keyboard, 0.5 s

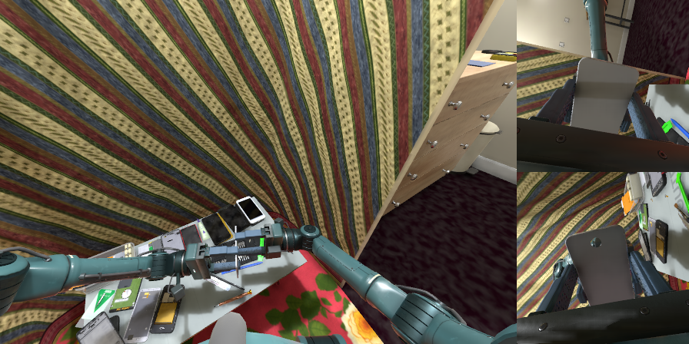R -53 528 338, -99 1 -11, 1 100 0, 70. L -64 527 295, 100 -2 9, 2 100 1, 68. Base. Camera 955, 0 61 79, 100 0 0

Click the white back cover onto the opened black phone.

R> d19 w2 z10 L> a13 f3 w2 q1 j1 x2
